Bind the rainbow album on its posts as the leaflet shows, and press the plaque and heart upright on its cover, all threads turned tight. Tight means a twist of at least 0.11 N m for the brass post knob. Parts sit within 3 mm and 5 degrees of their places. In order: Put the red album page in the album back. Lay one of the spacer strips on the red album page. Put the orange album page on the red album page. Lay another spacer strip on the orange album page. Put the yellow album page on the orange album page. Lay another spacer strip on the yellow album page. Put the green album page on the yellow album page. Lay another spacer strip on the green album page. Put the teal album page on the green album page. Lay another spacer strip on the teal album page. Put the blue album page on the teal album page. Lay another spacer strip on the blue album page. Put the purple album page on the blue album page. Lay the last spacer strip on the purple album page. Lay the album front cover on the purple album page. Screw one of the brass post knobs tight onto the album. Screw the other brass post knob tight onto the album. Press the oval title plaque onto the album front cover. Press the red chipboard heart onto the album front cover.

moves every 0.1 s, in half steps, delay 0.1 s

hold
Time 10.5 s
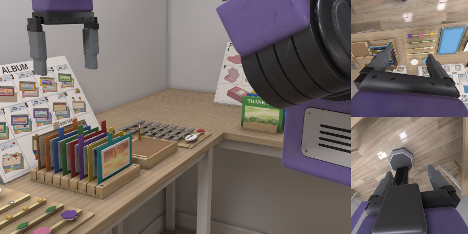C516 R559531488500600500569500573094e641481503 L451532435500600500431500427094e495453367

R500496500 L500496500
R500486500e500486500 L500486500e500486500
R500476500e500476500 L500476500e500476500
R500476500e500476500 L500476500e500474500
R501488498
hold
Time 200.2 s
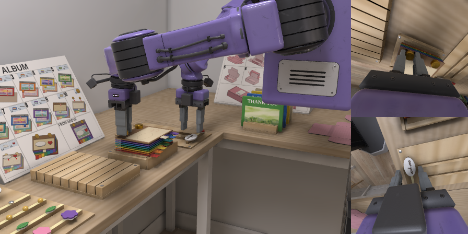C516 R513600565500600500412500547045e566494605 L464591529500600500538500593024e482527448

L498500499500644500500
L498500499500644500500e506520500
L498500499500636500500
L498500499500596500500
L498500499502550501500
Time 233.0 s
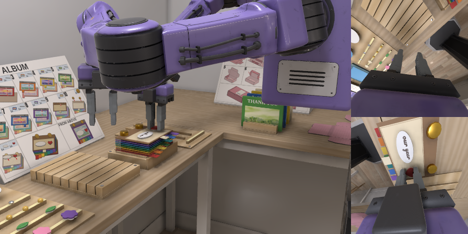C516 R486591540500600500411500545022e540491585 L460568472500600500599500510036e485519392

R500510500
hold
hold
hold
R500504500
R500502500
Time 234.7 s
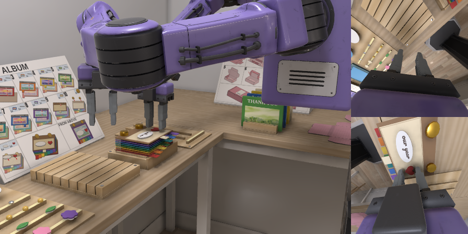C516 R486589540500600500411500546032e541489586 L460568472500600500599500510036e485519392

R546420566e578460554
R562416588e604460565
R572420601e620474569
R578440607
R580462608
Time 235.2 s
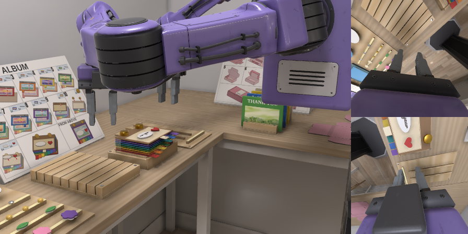C516 R496572555499600500411499546032e560481598 L460568472500600500599500510036e485519392

R578484607
R574494601e617540542
R564500589
R551502570
R533502544
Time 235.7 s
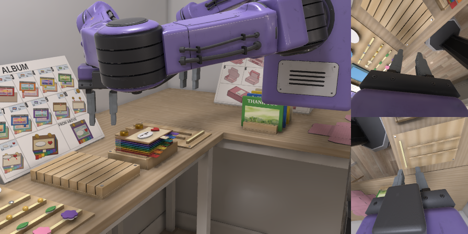C516 R513567577499600499411500546032e587487609 L460568472500600500599500510036e485520392

R517502523
hold
hold
R501500503
hold
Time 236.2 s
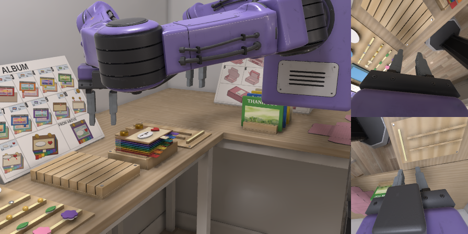C516 R517568583500600500411500546032e593490610 L460568472500600500599500510036e485520392

hold
hold
hold
hold
hold
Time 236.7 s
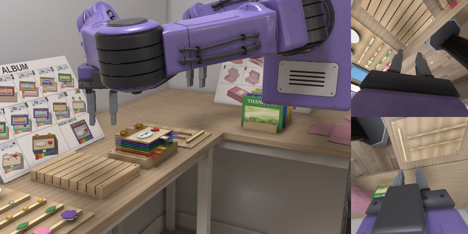C516 R517568583500600500411500546032e593490610 L460568472500600500599500510036e485520392

hold
hold
hold
hold
hold
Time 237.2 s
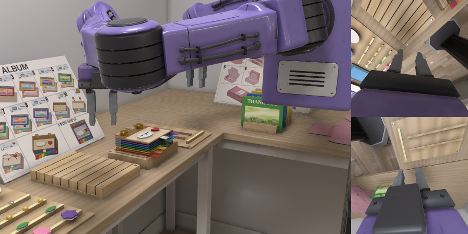C516 R517568583500600500411500546032e593490610 L460568472500600500599500510036e485520392

done
